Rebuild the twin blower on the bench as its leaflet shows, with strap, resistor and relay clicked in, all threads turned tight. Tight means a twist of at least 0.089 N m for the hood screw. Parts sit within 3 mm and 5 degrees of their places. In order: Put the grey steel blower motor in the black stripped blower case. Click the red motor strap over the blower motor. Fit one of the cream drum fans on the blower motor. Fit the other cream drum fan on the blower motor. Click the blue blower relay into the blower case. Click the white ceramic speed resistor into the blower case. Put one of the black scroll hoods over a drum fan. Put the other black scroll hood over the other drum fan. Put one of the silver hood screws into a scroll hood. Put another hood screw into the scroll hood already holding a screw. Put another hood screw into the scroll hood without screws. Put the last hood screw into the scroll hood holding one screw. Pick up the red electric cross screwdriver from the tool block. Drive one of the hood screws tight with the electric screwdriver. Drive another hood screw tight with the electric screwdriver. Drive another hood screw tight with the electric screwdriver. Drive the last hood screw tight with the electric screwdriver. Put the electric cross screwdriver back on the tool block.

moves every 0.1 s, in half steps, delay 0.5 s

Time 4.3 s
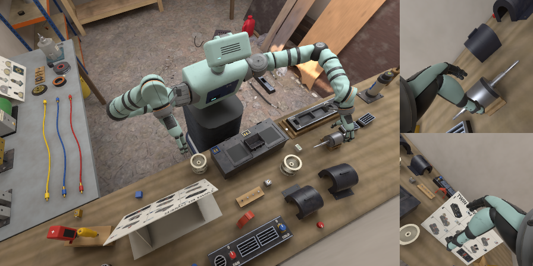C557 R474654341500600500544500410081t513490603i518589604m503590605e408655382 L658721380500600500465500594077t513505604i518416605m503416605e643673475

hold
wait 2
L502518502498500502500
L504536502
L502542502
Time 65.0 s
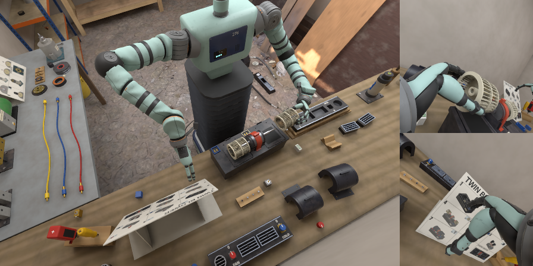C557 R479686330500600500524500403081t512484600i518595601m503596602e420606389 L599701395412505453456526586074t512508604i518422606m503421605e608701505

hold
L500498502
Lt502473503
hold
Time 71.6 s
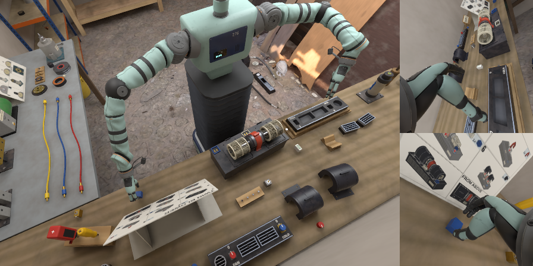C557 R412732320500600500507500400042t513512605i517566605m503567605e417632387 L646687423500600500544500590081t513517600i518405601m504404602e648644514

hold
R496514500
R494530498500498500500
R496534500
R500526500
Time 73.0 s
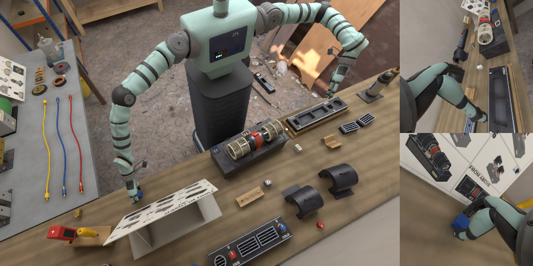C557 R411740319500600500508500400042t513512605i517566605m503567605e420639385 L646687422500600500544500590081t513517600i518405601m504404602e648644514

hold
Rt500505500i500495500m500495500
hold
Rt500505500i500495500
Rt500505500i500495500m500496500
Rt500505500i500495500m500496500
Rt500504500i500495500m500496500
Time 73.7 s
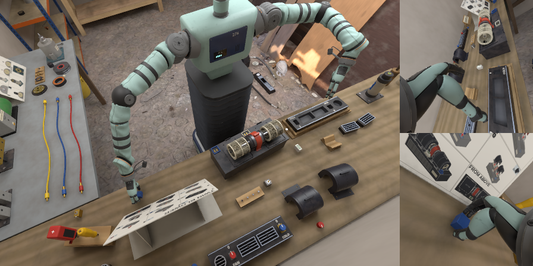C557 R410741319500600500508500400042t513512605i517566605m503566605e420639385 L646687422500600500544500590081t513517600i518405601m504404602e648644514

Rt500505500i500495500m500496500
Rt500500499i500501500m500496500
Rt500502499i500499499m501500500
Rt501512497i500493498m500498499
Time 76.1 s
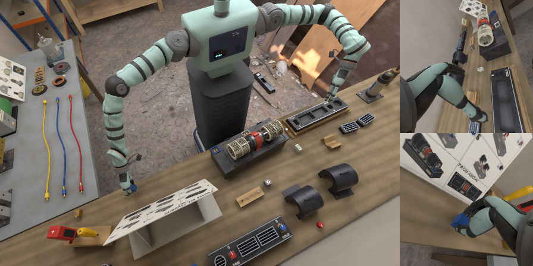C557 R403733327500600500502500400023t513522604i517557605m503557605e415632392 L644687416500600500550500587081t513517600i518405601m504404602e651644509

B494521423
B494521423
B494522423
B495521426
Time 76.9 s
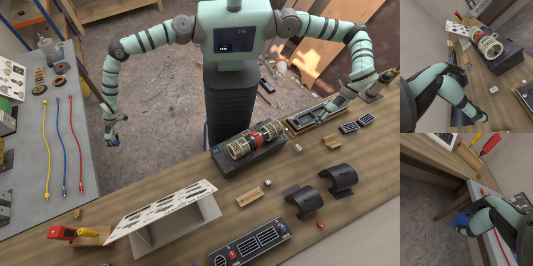C557 R368733396500600500461500408023t513522604i517557605m503557605e405632448 L625687379500600500580500559081t513517600i518405601m504404602e668644463

B497511462
B498508472
B499505483
hold
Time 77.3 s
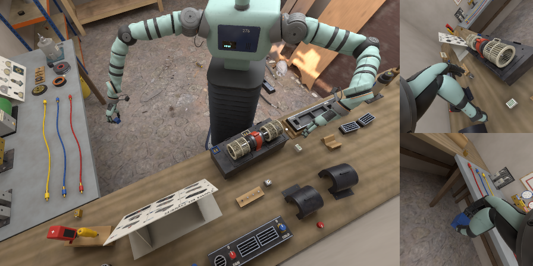C557 R362733434500600500443500418023t513522604i517557605m503557605e409632478 L610687365500600500591500542081t513517600i518405601m504404602e669644437

hold
hold
hold
hold
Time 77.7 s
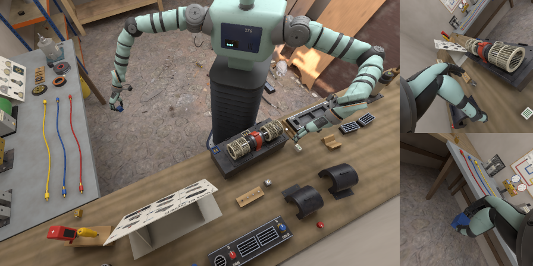C557 R361733453500600500434500425023t513522604i517557605m503557605e414632494 L601687358500600500595500532081t513517600i518405601m504404602e667644422

hold
hold
hold
hold
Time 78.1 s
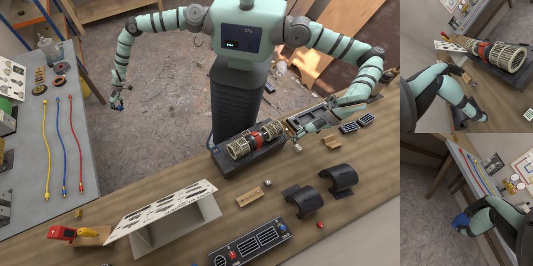C557 R361733454500600500434500425023t513522604i517557605m503557605e414632496 L600687358500600500595500531081t513517600i518405601m504404602e667644421

R524482488500494500500
R550464474500488500500
R574450461500482500500
R590438451498476500500
R598430445498474500500
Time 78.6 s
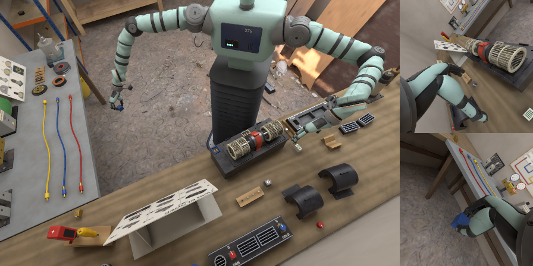C557 R361733454500600500434500425023t513522604i517557605m503557605e414632496 L600687358500600500595500531081t513517600i518405601m504404602e667644421

R600432443500474498500
R600436443500474498500
R600440443498474498500
R604448443498474498500
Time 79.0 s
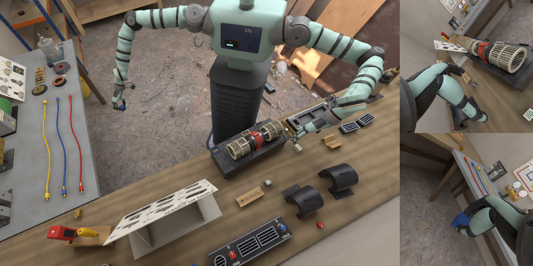C557 R370727448500600501440501420023t513522604i517557605m503557605e414628504 L600687358500600500595500531081t513517600i518405601m504404602e667644421

R606456441500474498500
R608470439500474498500
R610482439500474498500
R610490437500476498500
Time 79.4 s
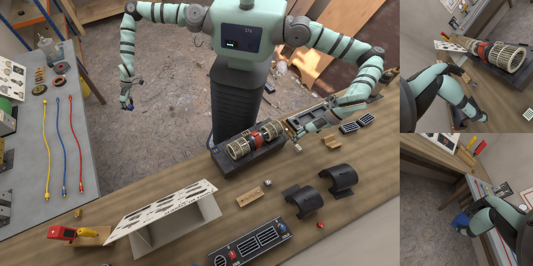C557 R393711434500600500459500409023t513522604i517557605m503557605e416619510 L600687358500600500595500531081t513517600i518405601m504404602e667644421

R608496437498476498500
R610498437498476500500
R608496437500476500500
R608496439500474498500
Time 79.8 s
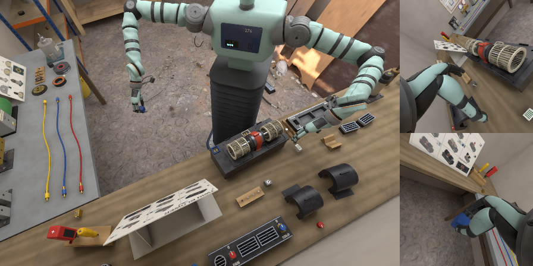C557 R413704422500600500475500403023t513522604i517557605m503557605e416619506 L600687358500600500595500531081t513517600i518405601m504404602e667644421

R608496439498474498500
R608496439498476500500
R608496437498476500500
R608496439498476498500
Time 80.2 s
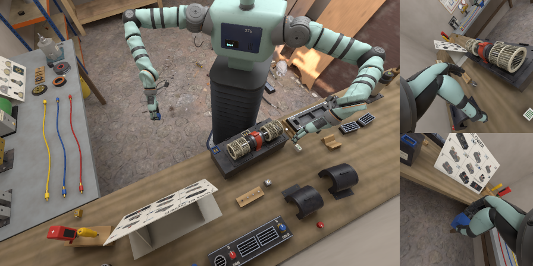C557 R437703408500600500493500400023t513522604i517557605m503557605e415624493 L600687358500600500595500531081t513517600i518405601m504404602e667644421

R608496439498476498500e553514406
R606496437498476500500
R606496439498476500500
R606496439498476498500
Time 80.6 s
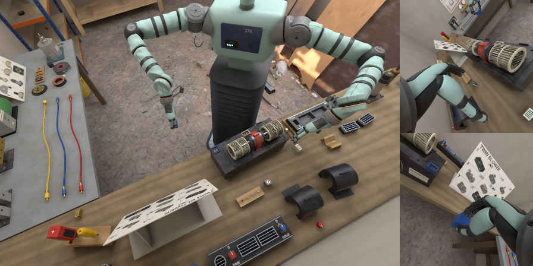C557 R460703393501600500512500401023t513522604i517557605m503557605e419630474 L600687358500600500595500531081t513517600i518405601m504404602e667644421

R598500443498478498500
R572514459498484500500
R540526476498490500500
R516528490
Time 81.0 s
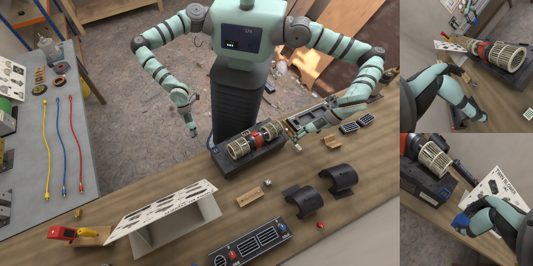C557 R484703379501600500530500405023t513522604i517557605m503557605e430634453 L600687358500600500595500531081t513517600i518405601m504404602e667644421

R500522500
R496516504
R496512502t501522493m500491497
R498506502498500500500
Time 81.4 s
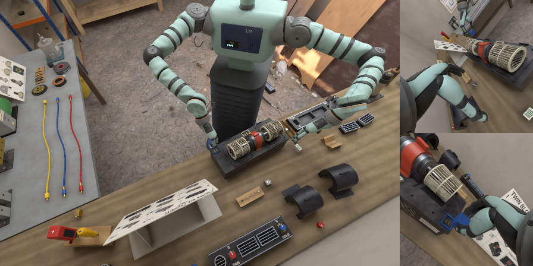C557 R506706366501600500546500411023t513522604i517557605m503557605e447638437 L601687358500600500595500531081t513517600i518405601m504404602e667644421

hold
hold
hold
hold
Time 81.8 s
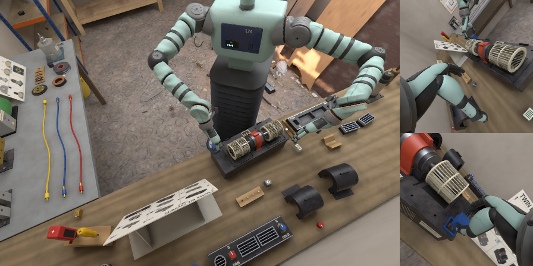C557 R507710365502600500547499412023t513522604i517557605m503557605e448641437 L600687358500600500595500531081t513517600i518405601m504404602e667644421

hold
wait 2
Rt503523492
R498496504
hold
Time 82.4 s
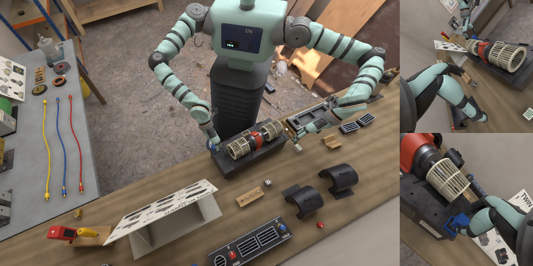C557 R507711365501600499547499412023t512521604i517556605m503557605e448642437 L601687358500600500595500531081t513517600i518405601m504404602e667644421

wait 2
R500506504502500500500
R502514506502502500500
R502516504
R500514504
R500514504
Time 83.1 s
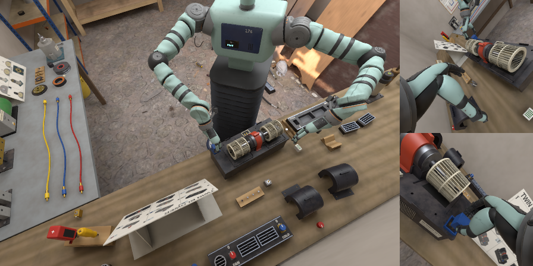C557 R506711365501600499547499412023t513521604i517556605m503557605e448642437 L601687358500600500595500531081t513517600i518405601m504404602e667644421

R498516504
R498520504
R498522504
hold
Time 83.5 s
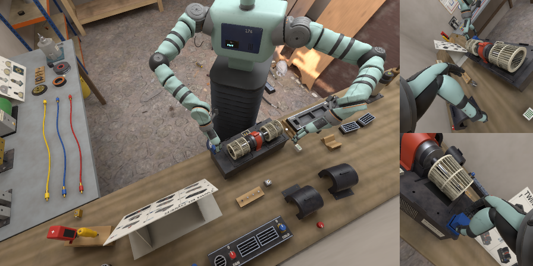C557 R507715365501600500546499411023t513522604i517556605m503557605e449644437 L601687358500600500595500531081t513517600i518405601m504404602e667644421

R498512504
R498512504502500500500t503524492m501494498
hold
R498506504
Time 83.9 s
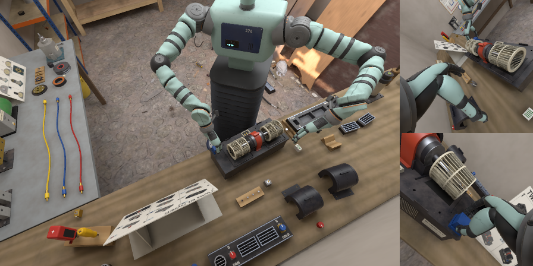C557 R507717365502600500546499411022t513522604i517556605m503557604e449646437 L601687358500600500595500531081t513517600i518405601m504404602e667644421

R498500504
R498494504
R498490506
hold
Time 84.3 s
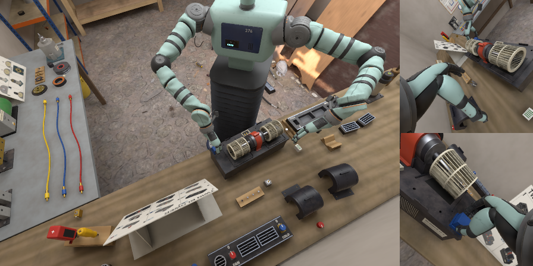C557 R507717365502600500546499411022t513521604i517556605m503556604e449646437 L601687358500600500595500531081t513517600i518405601m504404602e667644421

hold
hold
hold
hold
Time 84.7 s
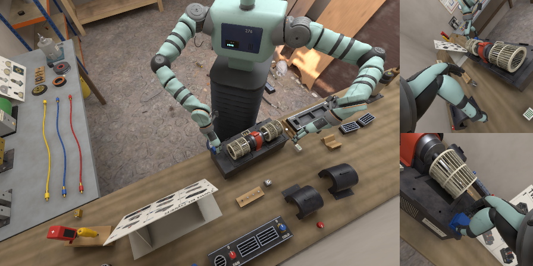C557 R507717365502600501546500411023t513522604i517556605m504557605e449646437 L601687358500600500595500531081t513517600i518405601m504404602e667644421

Rt501512497i500491498m500496499
Rt500499500i500499500m500499500
Ri500501500m500501500
Rt500499500i500501500m500502500
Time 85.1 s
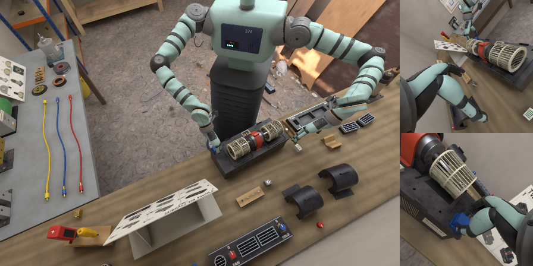C557 R507717365502600501546500411023t513522604i517557605m504558605e449645437 L601687358500600500595500531081t513517600i518405601m504404602e667644421

Rt500498500i500502500m500502500
Rt500497500i500502500m500502500
Rt500493500i500506500m500506500
hold
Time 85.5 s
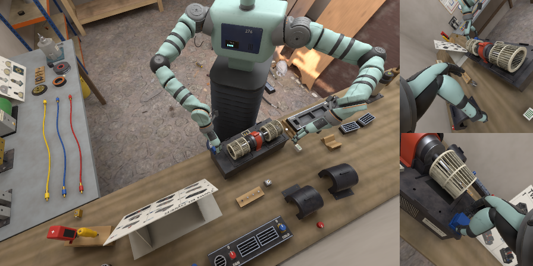C557 R507716365502600501546500411026t513520605i517559606m503559605e449645437 L601687358500600500595500531081t513517600i518405601m504404602e667644421

Ri500503500m500503500
hold
hold
hold
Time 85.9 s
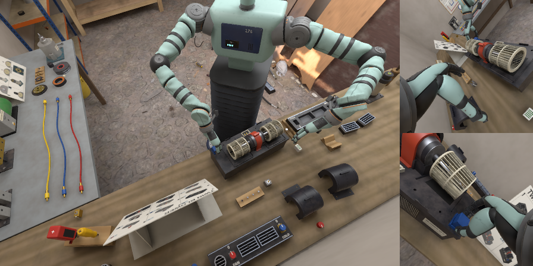C557 R507716366502600501546500411032t513517604i517562606m503562606e449645437 L601687358500600500595500531081t513517600i518405601m504404602e667644421

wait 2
R488472508e490476502 L516496522500518500500t500495503i500507504m500506503
R472450516 L536498544500536500500t500490504i500512504m500512503
R440452534 L546502558500548500500t500488504i500513503m500513502
R406464553 L548512560500558500500t500488503i500510502m500511501
R390468559 L534540544500562500500t500494501i500509500m500511500
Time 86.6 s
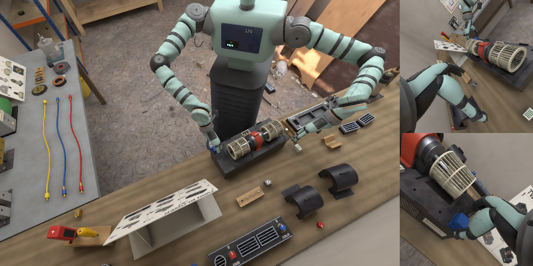C557 R507716366502600501546500411040t513513604i517565606m503565606e449645437 L601687358500600500595500531081t513517600i518405601m504404602e667644421

R388470559500498500500 L516570524502562498500i500512500m500512500
R390472557 L508588512502562498500t500499500i500510500m500510500
R390470555 L506590510500562500500t500495500m500505500
R390468557 L506590510500562500500t500489500m500503500
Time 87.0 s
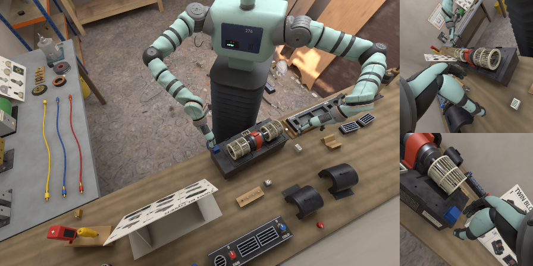C557 R497708370501600500546499411040t513513604i517565606m503565606e442639441 L609688367500600500600500503077t513507604i518417605m503416605e670643426

R392468561502498502500 L506588512498562498500t500497500i500502500m500501500
R390470561 L506588512498560498500t500490500i500508499m500505499
R390470559 L506584512498556498500t500498500i501500500m500501500
R390470557 L504566510498546498500t500497499i500498500
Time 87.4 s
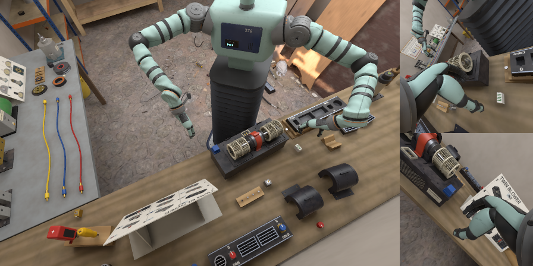C557 R473702383501600499547499411040t513513604i517565606m503565606e426632459 L613704371500600500590501457060t513502605i518430605m504429605e666652424

R390470557e491482570 L502546506500532498500t500499500
R392470557e494484562 L502522504500518498500m500499500
R402472553e498486552
R426476541
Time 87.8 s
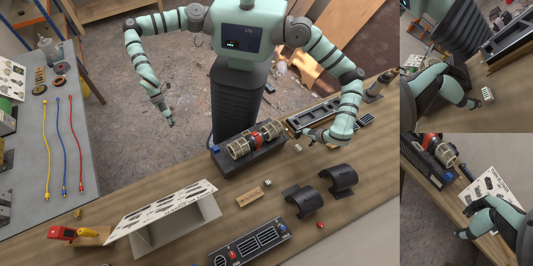C557 R450695396500600500547499412040t513513604i517565606m503565606e417625478 L615725373499600501562501421047t513493605i518435605m504432605e657665417

R450484528500498502500
R474490514 L500498500
hold
hold
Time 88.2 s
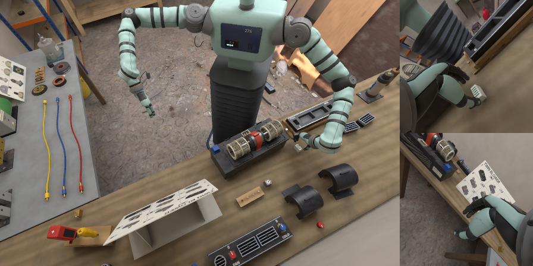C557 R427689408501600500547499412040t513513604i517565606m503565606e415622495 L615733374500600501544501410047t513491605i518431605m504431605e651671415

R502498502
hold
hold
hold
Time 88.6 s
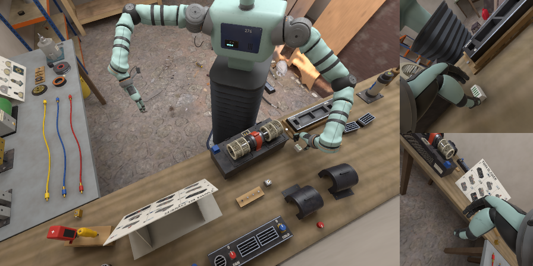C557 R417686413500600500548500412040t513513604i517565606m503565606e415620500 L615733374500600500544500410047t513491605i518431605m504431605e651671415

hold
R502498500
hold
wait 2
L500512504498500500500
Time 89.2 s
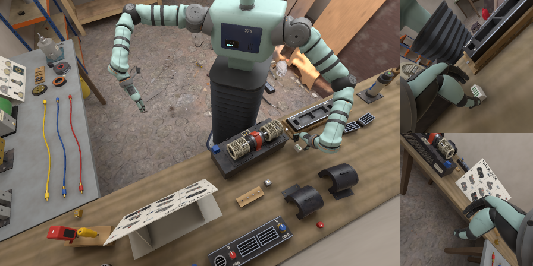C557 R417687413500600500548500412040t513513604i517565606m503565606e415620500 L615733374500600500544500410047t513491605i518431605m504431605e651671415

L500528504498498500500
R502498502 L500530502
L500524502
L500514502
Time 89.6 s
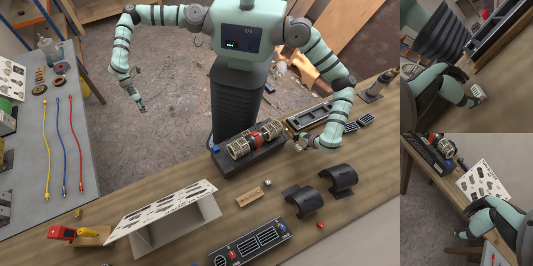C557 R417687413500600500548500412040t513513604i517565606m503565606e415620500 L615733374500600500544500410047t513491605i518431605m504431605e651671415

hold
hold
hold
Lt500496499i500505500m500505500
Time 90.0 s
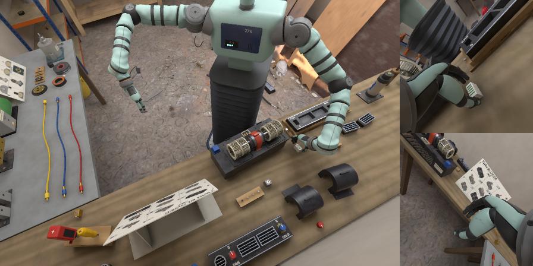C557 R417687413500600500548500412040t513513604i517565606m503565606e415620500 L615739374500600500545500411047t513491605i518431605m504431605e650674415

hold
Lt500495500i500505500m500505500
Lt499496500i500505500m500505500
Lt499496500i500505500m500505500
Lt500496500i500505500m500505500
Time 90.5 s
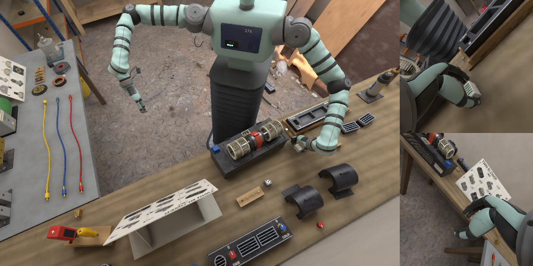C557 R417687413500600500548500412040t513513604i517565606m503565606e415620500 L615741374500600500545500411047t513491605i518431605m504431605e649675415

Lt500496500i500505500m500505500
Lt500498500i500501500m500501500
Lt501489498i500506499m500502499
Lt502481496i500510497m500504498
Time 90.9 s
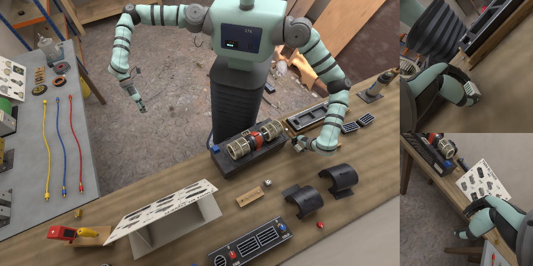C557 R417687413500600500548500412040t513513604i517565606m503565606e415620500 L615741374500600500545500411033t513485604i518439605m504439605e649675415

L502490502t502479495i500512497m500506498
L502474502t501479495i499514496m500508498e506494502
L500464502
L500464502
L502472500
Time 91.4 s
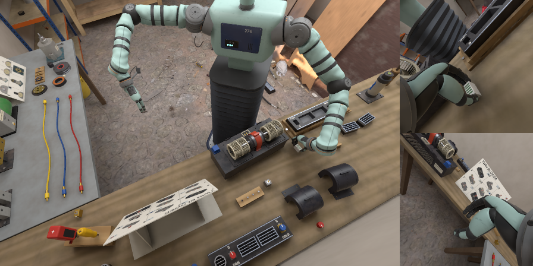C557 R417687413500600500548500412040t513513604i517565606m503565606e415620500 L615740374500600500545500411029t513483604i518441605m504440605e649675415

hold
L500496502
hold
hold
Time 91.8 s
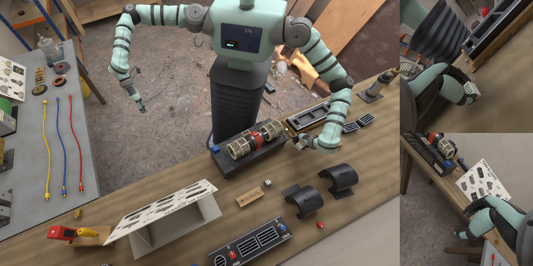C557 R418687413500600500548500412040t513513604i517565606m503565606e415620500 L615735374500600499545499411029t512482604i517441605m503441605e650673416

hold
L492468504500490502500
L480438504500476500500
L472416506500468500500
L468404508500464500500
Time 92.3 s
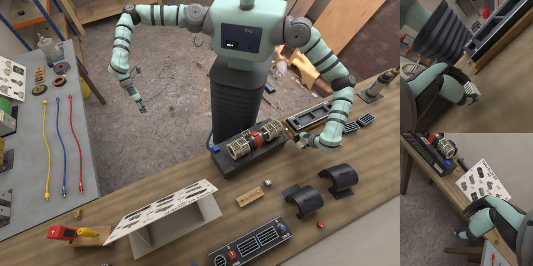C557 R417687413500600500548500412040t513513604i517565606m503565606e415620500 L615733374500600500545500411029t512482604i517441605m503441605e652671415

L466398508500460502500
L464398508502460502500
L464398508502460502500e522452506
L460400510502458502500
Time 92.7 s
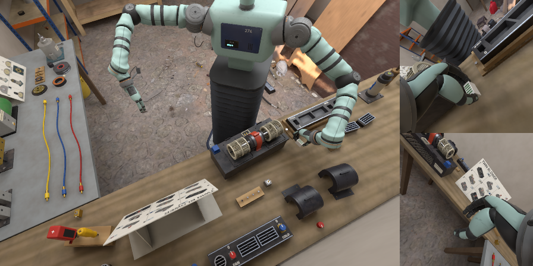C557 R418687413500600500548500412040t513513604i517565606m503565606e415620500 L611722375501600499558499418029t512482605i517441605m503441605e656665416

L444412514502456502500
L428426517500454502500
L412452517500456502500
L400476519500458502500
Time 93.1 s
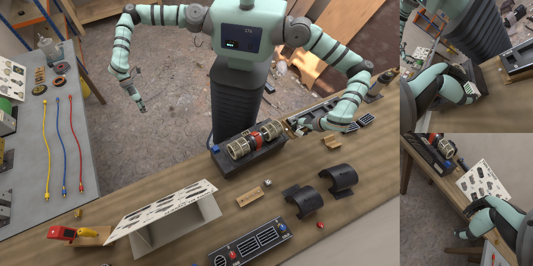C557 R418687413500600500548500412040t513513604i517565606m503565606e415620500 L604703376501600499577499436029t512482605i517441605m503441605e662656417

L396490521500458502500
L394494523500458502500e460530458
L394496523500460502500e448534450
L396498523500460504500e440534448
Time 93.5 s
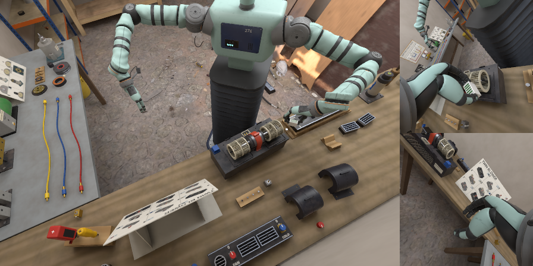C557 R418687413500600500548500412040t513513604i517565606m503565606e415620500 L588685379501600500595499468029t512482605i517441605m503441605e664647416

L400512521498456504500e432542452
L412532519498452502500e428552463
L444560514498454502500e448566492
L476584508498458502500
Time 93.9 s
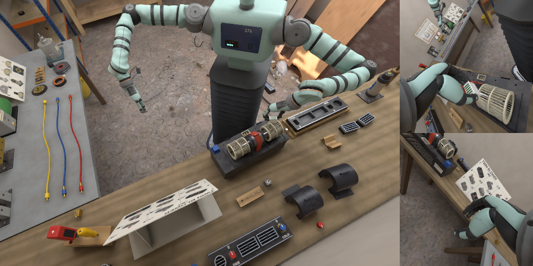C557 R417687413500600500548500412040t513513604i517565606m503565606e415620500 L568685383502600500600498495029t512482605i517441605m503441605e658650410

L494584506498470502500
L500570504498484502500
L502546502
L502528502
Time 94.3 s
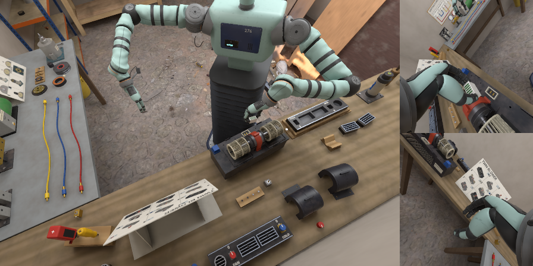C557 R417687413500600500548500412040t513513604i517565606m503565606e415620500 L548690387502600501596498528029t512482605i517441605m503441605e643659400

L502518502500498500500
L500512502
L500506502
L502500502
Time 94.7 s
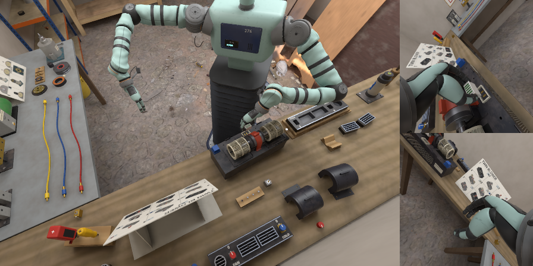C557 R417687413500600500548500412040t513513604i517565606m503565606e415620500 L546708388501600501589499546029t512482605i517441605m503441605e640674406

hold
hold
hold
hold
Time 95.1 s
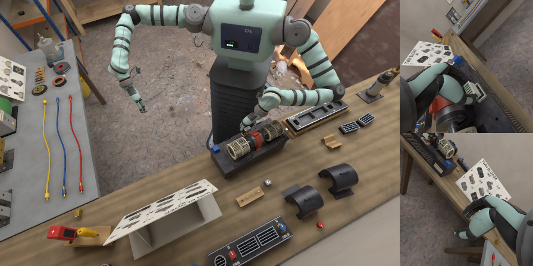C557 R417687413500600500548500412040t513513604i517565606m503565606e415620500 L546711388501600501589499546029t512482605i517441605m503441605e640675407

hold
L500508500
L498518500498500500500
L498520500
L502520500
L504520502
L504522502
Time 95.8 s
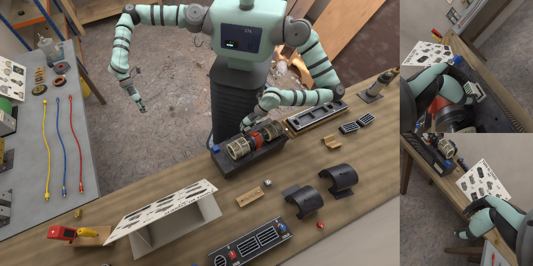C557 R417687413500600500548500412040t513513604i517565606m503565606e415620500 L546712388501600501589499546029t512482605i517441605m503441605e639676408

L504520500t500479494i500513497
L504514500
hold
hold
